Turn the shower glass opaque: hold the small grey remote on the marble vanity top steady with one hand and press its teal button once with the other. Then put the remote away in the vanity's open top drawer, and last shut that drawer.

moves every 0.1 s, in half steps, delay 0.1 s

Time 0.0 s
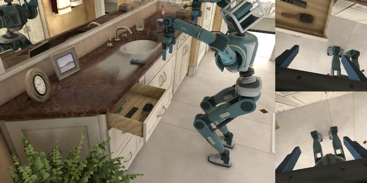C532 R606627666499600500542501591110e666587709 L549644576501600500543500590110e609608535

hold
L500500498
L501500494500498500500
L503500484502496502500
L505500474501492504500
L506502467501490504500
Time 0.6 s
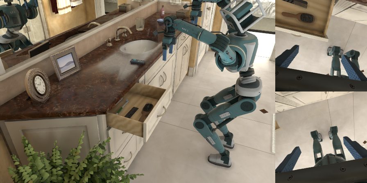C532 R606627666499600500542501591110e666587709 L549644574500600500542500591110e610608534

L507504461503490505500e524516470
L508508455505488507500e529520465
L511512453505486507500e530530461
L512518455505486507500e526538460
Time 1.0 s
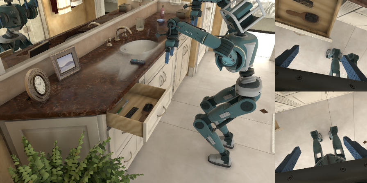C532 R606627666499600500542501591110e666587710 L551646565495600503533499594110e616614525

L512524459507486507500e524546460
L510528465509488508500e521552461
L509532475509490506500e514558466
L506534489509492506500e507562471
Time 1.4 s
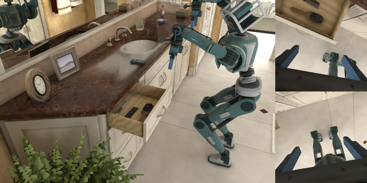C532 R606627666499600500542501591110e666587710 L553650558489599507525496597110e620622518

L504536501509494508500e502564476
L499534514510498510500e495566483
L497530526510502510500e487560492
L495524538508504510500e478560498
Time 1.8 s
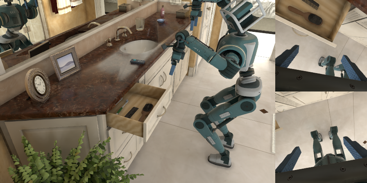C532 R606627666499600500542501591110e666587710 L554659558482597515522489597110e620640513

L494518546506504509500e473554503
L493510550506506511500e470544507
L493504552506508513500e469540513
L494498554506508513500e469536515
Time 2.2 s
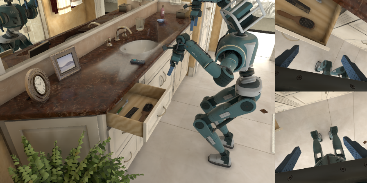C532 R606627666499600500542501591110e666587710 L552662568475594521527486595110e613650514

Re500500500 L495496552504508513500e468526517
L495492548504508511500e471518515
L498490542502506511500e475512514
L500492535501506508500e480506509
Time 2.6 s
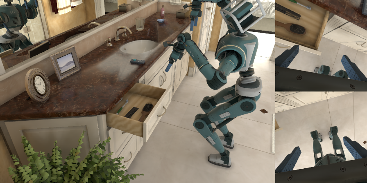C532 R606627666499600500542501591110e666587710 L551661579467591525534486593110e607655518

L500492524501504506500
L499494514501502504500
hold
L500500502
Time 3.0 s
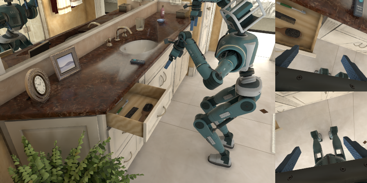C532 R606627666499600500542501591110e666587710 L551659584464590526537488592110e605655520

hold
hold
L489502516500500500465
L473504536498500500500
L457510559496498497500e427522566
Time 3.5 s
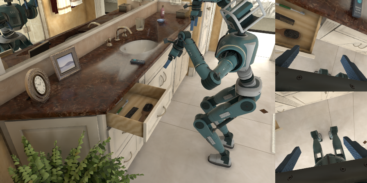C532 R606627666499600500542501591110e666587710 L549660588464590526537488592099e599658524

L446510575494496497500e428502572
L440508585494496499500e433488575
L437508588494496499500e441482577
L435510586494496499500e446486584
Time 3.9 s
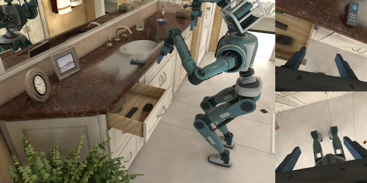C532 R606627666499600500542501591110e666587709 L538661603465591521534491594075e588658536

L435510588494498499500e448486594
L435512588494498499500
L435510590494496499500
L435512588496496499500
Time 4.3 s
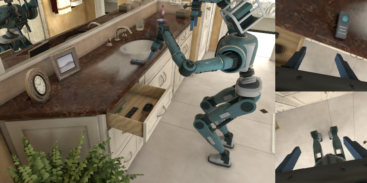C532 R606627666499600500542501591110e666588709 L522663624467593515532496595075e575654562

L437518586496496499500
L441530579496498499500
L447540570496498501500
L456554551
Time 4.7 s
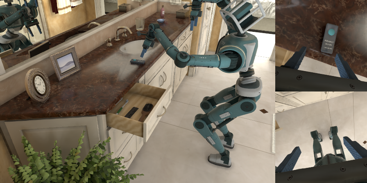C532 R606627666499600500542501591110e666588709 L512668640468594511530499595075e572651579

L469562535498498500500
L483560517
L491548506
L496528501
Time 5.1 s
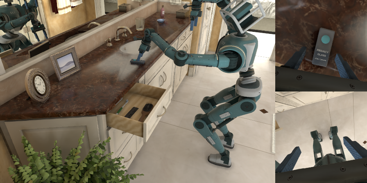C532 R606627666499600500542501591110e666588709 L506679646468594509529500596075e572653589

hold
hold
hold
L500500498500500500491
L500504500
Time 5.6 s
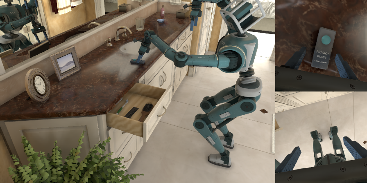C532 R606627666499600500542501591110e666588709 L506682646467594510529500596075e572655589

L502508502500502500500e499496496
L501510504
L500510502
L500512502
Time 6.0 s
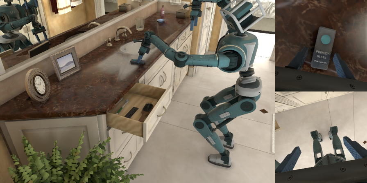C532 R606627666499600500542501591110e666587710 L506683647467594510530500596066e572655588

L502510502500502500500
L502510502
L500510502
L500510502
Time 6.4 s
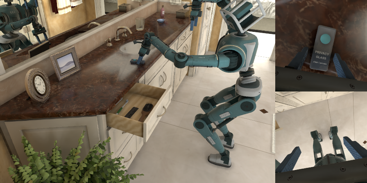C532 R606627666499600500542501591110e666587710 L506685647468594510530500595066e572657588

L502510500
L500510500
L500500500
hold
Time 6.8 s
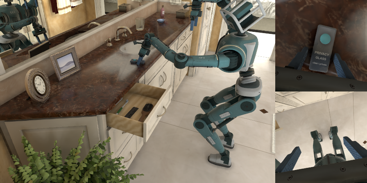C532 R606627666499600500542501591110e666587710 L506686648467594510531501595066e572657588

hold
hold
hold
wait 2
L500498500500500500460
